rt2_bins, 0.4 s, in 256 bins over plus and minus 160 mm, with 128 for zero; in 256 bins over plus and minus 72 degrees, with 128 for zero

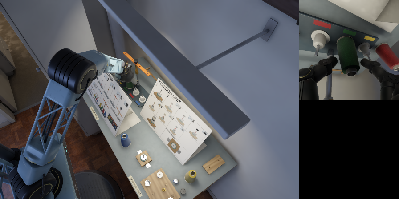R 660 486 920, 25 35 -90, -51 84 19, 56, tips 0 -41 175, 30 123 158, 0 39 178, -30 122 159. Base. Camera 419 -375 1982, 23 51 -83, 90 -44 -2

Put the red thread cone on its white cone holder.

0 127 127 130 128 128 128 160 128 128 128 128 128 128 128 128 128 128 128 128 128 128 128
